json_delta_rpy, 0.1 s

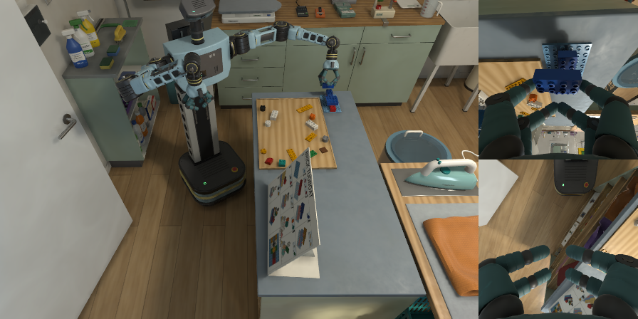R 415 -178 1145, 0 0 -100, 0 100 0, 19, tips 19 -18 109, 19 17 109, -19 17 109, -19 -17 109. L 402 622 960, 42 -29 -86, 55 83 -1, 57, tips 18 35 130, 19 -38 131, -19 -6 124, -19 6 124. Base. Camera 1472 -561 2037, -58 32 -75, 50 86 -3

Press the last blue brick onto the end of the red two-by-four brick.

{"left": {"grip": 0.37}}
